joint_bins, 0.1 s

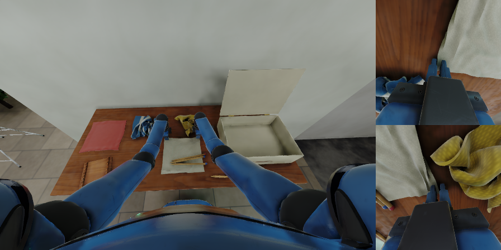R joints -12 36 44 0 -80 -79, 617 -103 18, 0 0 -100, 100 1 0, 12. L joints -8 33 49 0 -82 -82, 612 139 17, 0 0 -100, -100 0 0, 12. Torso joints 740. Base. Camera 104 -3 858, 60 -2 -80, -4 -100 0

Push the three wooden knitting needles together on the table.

128 132 121 128 131 128 31 128 130 125 128 129 128 32 128 128 128 128
